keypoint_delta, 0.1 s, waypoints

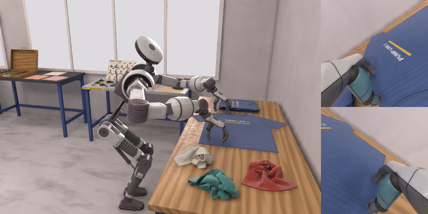R 368 745 1608, 0 100 0, 97 0 -25, 70, tips 22 13 153, 30 103 155, 6 104 155. L 525 745 2188, 0 100 0, -97 0 26, 70, tips 21 -13 153, 30 -103 154, 6 -103 154. Base. Camera 1587, 0 31 95, 100 0 0

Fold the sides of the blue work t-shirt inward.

R500501500495501501504501499m500500500 L499502501496500501505500499t500501500i500500500m500500500
